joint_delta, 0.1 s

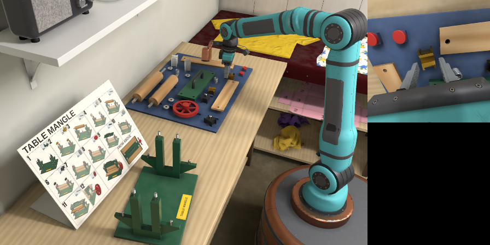R joints 33 7 106 0 66 -37, 603 -348 36, 0 0 -100, -8 100 0, 46. Base. Camera 299 1205 934, 25 -75 -61, -94 -33 1

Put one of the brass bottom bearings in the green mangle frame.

R500500500500501500471 B500500500
